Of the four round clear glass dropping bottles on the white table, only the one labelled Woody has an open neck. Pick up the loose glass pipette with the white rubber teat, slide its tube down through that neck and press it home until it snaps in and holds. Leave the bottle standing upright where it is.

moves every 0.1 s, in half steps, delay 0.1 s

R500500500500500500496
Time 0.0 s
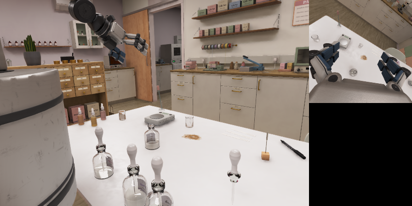C514 R479500462557558558579479442120e430393385

R503504494
R506508485500504500492
R515518464502510500500
R525528444502516500496
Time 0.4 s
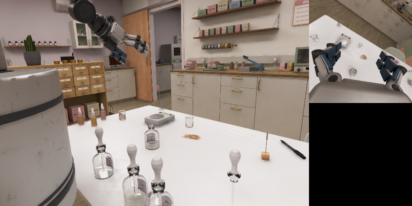C514 R480502459559558557578479440112e430393386

R534540421504522501500
R542546408506530501495
R544550403506536501500
R544550403506540499494
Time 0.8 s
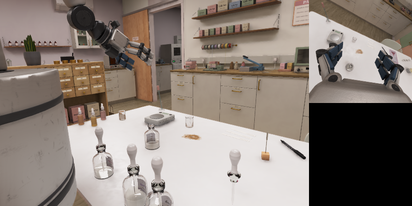C514 R488510443568556547566482427104e435396389

R541546412506540499500
R539544412506540501495
R537542416506540501500
R538542418506540501495
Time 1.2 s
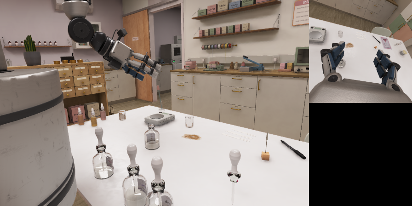C514 R495519426578555531544487411097e440403394

R536542421506542501500
R536540423506540501495
R536540423506540501500
R538542422506540501495
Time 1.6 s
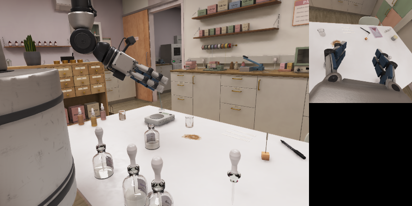C514 R503527410583555511519491402089e447410398

R538542422506540501500
R538544420504540501495
R541546416504540501500
R545550413506540501495
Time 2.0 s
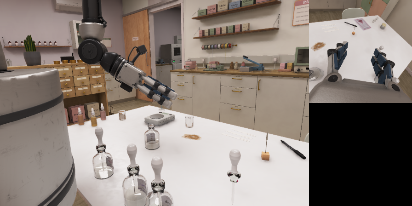C514 R510535395583555491492495400081e456418399

R548552409506538501500
R550554409506536501495
R555556410506532499500
R557558414504526499495
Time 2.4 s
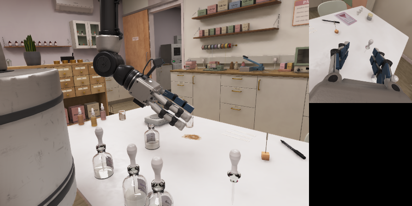C514 R520546377578557473468499405073e470427394

R551550431502516500500
R544540448502508502495
R532526469500502500500
R522518483500500500496
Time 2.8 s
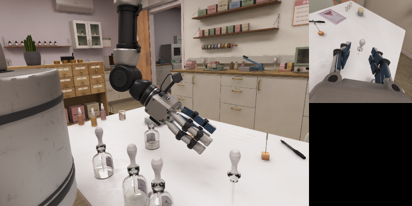C514 R529554366576557468461500408065e481435387

R511510494
R506504497
R502502500
hold
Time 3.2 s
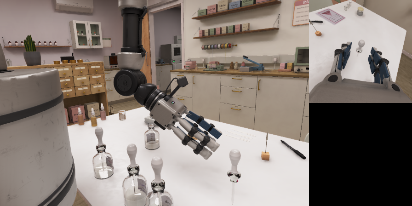C514 R531556365576557468461500408062e482437386

hold
hold
R506504497500500500496
R515510492500500500492
R528520486
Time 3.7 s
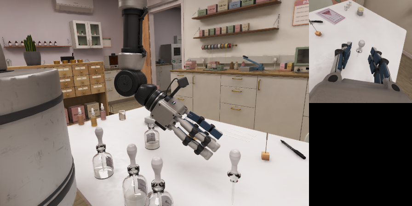C514 R532557365576557468461500408056e483438385

R540528483500500500494
R544532480
R542532480500500500495
R532524486
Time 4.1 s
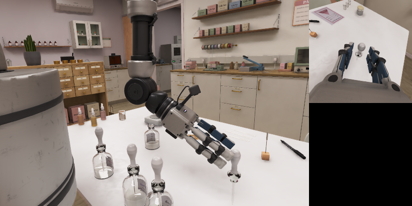C514 R540562361576557468461500408047e488444380

R525518491500498500495
R515512494
R509508495500500500500
hold
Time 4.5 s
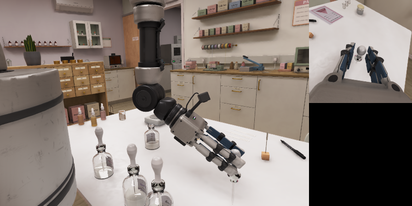C514 R544565359576557468461500408042e491447377

R504500499
hold
R500500500500500500474
hold
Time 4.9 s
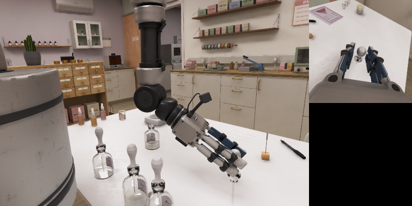C514 R544565359576557468461500408042e491447377

hold
hold
hold
hold
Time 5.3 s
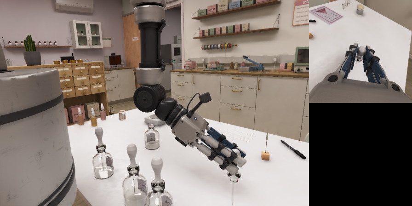C514 R544565359576557468461500408024e491447377

hold
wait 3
R500490500
R498476502
R495456509
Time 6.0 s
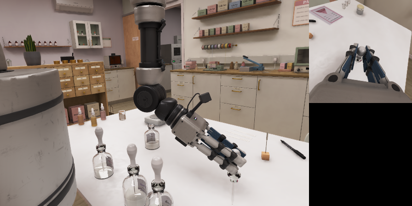C514 R544564359576557468461500408023e490445377

R490444515
R488450520
R490462517
R493480511
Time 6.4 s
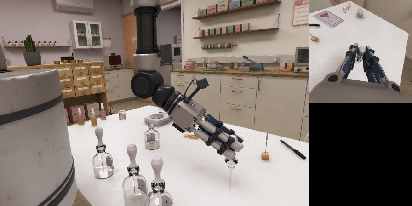C514 R542555362576557468461500408023e486436379

R497488506
hold
hold
hold
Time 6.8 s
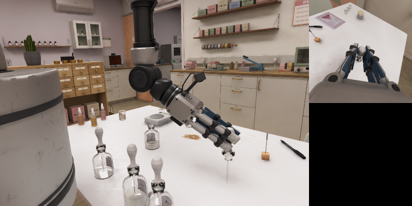C514 R541553363576557468461500408023e485434379

R497492506500498500500
R490482515500496500500
R478466535500490500500
R469456553500486500500
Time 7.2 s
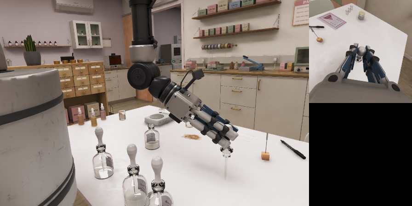C514 R540550366577557470464500407023e483431381

R457448574500480500500
R449450587500474500500
R444456596500468500500
R440464599500464500500
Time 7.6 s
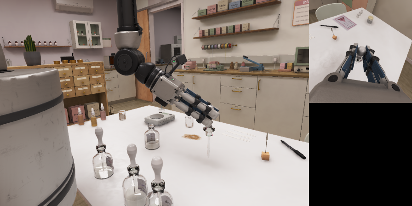C514 R530540382580557483480500402023e472422387

R439470603500462500500
R439476603500462500500
R439482605500462500500
R439486605500462500500
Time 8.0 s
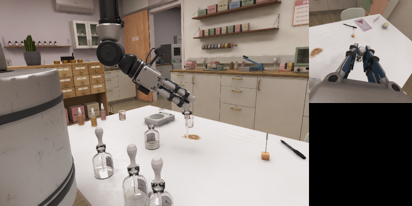C514 R518535402582557503504500400023e461416394

R437490605500460500500
R437492605500462500500
R437498605500464502500
R438502607502468502500
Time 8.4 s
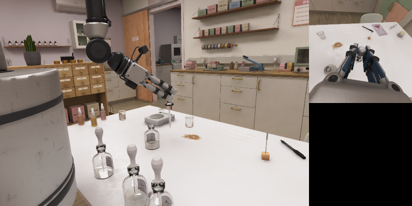C514 R506533422579557523529499404023e451415400

R441506601502472500500
R444512594500478500500
R454514577500486500500
R465516557
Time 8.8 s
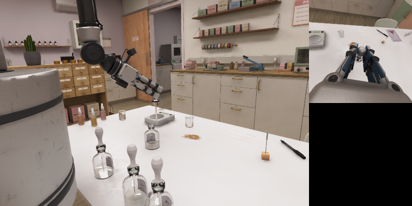C514 R495535440575557535543499410023e442417406

R478512535
R488510520500498502500
R495506509
R497504504
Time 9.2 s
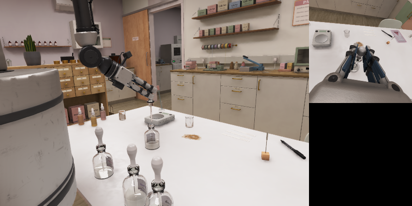C514 R492537446574557536544500410023e440420408

hold
hold
hold
R500508498
R500518498
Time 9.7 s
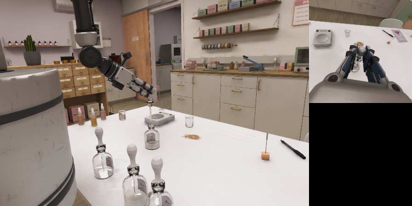C514 R492537446574557536544500410023e440420408

R500536500500500498500
R500550502
R500562500
R500566500
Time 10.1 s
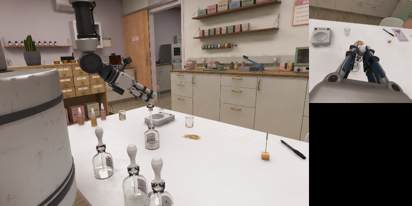C514 R492545446574557536544500410023e441428413

R500560498
R500550500
R498534500
R500524500
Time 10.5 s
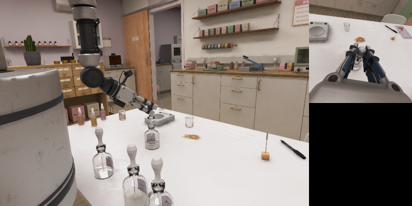C514 R492556446574557536544500410023e442438416

R500518500
R500514500
R500514500
R500514500
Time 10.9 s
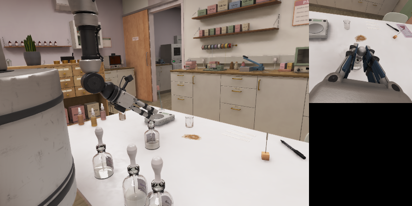C514 R492559446574557536544500410023e442441417

R500516500
R500516500
R500518500
R498524498498500502500
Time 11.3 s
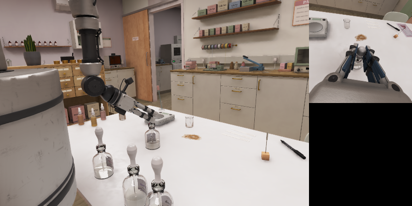C514 R492561446574556536544500410023e442444418

R498530498497500504500
R498534498
R498536498
R498534498
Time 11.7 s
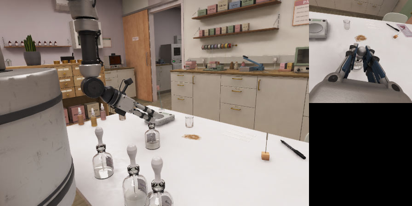C514 R492562446575555537544500410024e442445418

R497524496
R497512496
R497504496497498504500
R497498496
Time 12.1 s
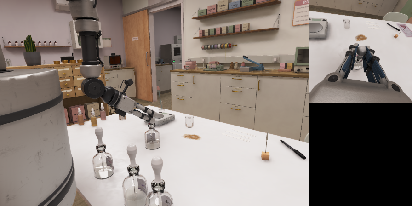C514 R492562446574556536544500410023e443444418

R498494498
R500490500
hold
hold
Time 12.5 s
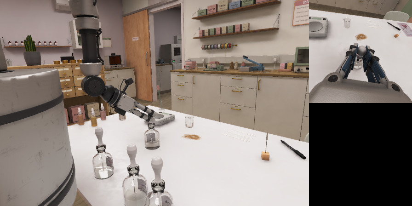C514 R492561446574557536544500410023e443442417

hold
R500504500
R500508500
R500508500
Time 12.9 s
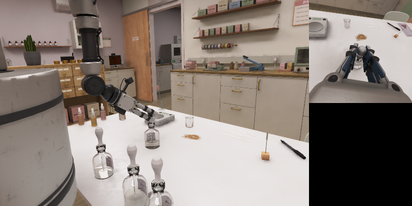C514 R492562446574557536544500410023e443443417

R500506500500500500525
hold
R500502500
hold
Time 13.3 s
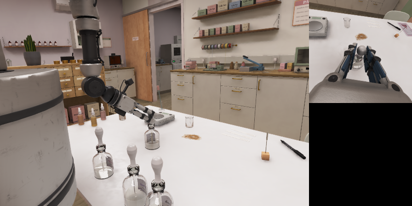C514 R492562446574557536544500410038e443444417

hold
hold
R498498500500500500508
R492492497
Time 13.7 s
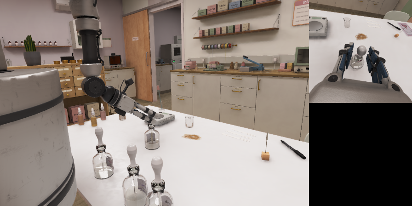C514 R492562446574557536544500410048e443444417

R483484490500500500514
R467466482
R452448476498500502509
R442430473
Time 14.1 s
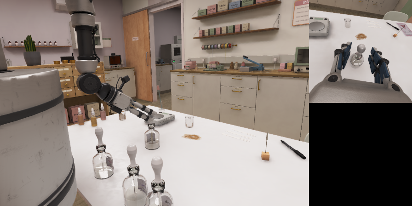C514 R486556443573557536544500410065e438437417

R439422470499500504508
R444420471
R452426476499502504509
R466444484
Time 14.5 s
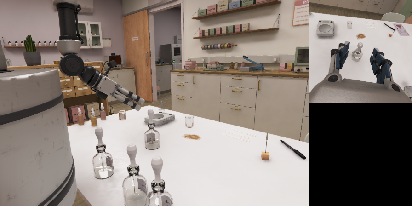C514 R475541437572559536544500410077e429421412

R479464491
R491484495
hold
hold
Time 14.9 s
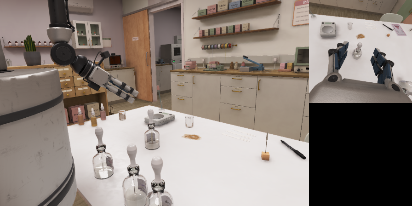C514 R472536436572560535544500410079e426416409

R500500500
hold
hold
hold
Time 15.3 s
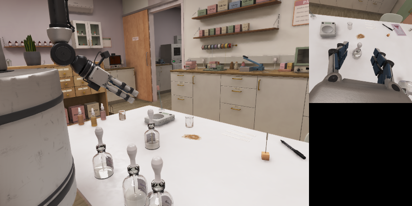C514 R472536436572560535544500410080e426416409

hold
hold
hold
hold
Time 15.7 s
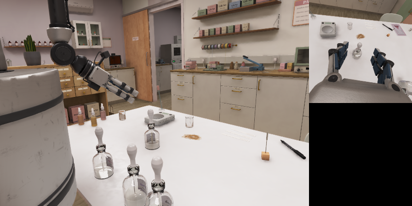C514 R472536436572560535544500410080e426416409

done
